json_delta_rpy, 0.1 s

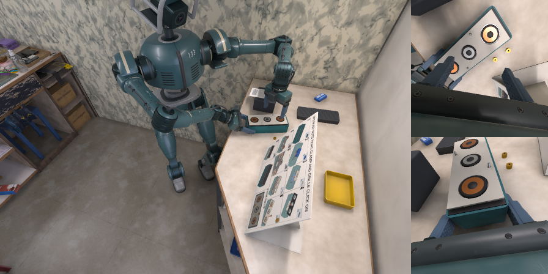R 328 268 17, 36 81 -47, 91 -41 0, 80. L 383 344 131, 1 -1 -100, 98 22 1, 88. Base. Camera 987 -227 830, -63 23 -74, 40 91 -6

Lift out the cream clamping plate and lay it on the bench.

{"right": {"grip": 0.64}, "left": {"position": {"x": -6.6, "y": -2.5, "z": -10.0}, "rotation": {"roll": -0.1, "pitch": 0.1, "yaw": -9.7}}}
